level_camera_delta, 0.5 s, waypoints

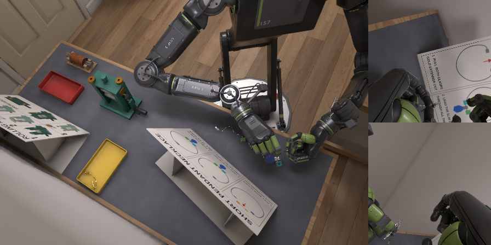R 176 869 283, 40 72 -57, 30 -69 -66, 17, tips 17 25 106, 17 69 108, 7 43 74, -10 40 66, -21 39 59. L 218 900 301, -100 3 -3, -4 -58 82, 0, tips 17 -39 105, 19 -51 108, 7 -45 63, -10 -42 56, -22 -42 51. Base. Camera 1871, -11 90 42, 99 12 0

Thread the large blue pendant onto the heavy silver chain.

R505482522512476535501t500500500i500500500m500500500r500500501l500500501 L500496499507500500500t504481487i504519485m500500500r500500500l500500500 B500500500
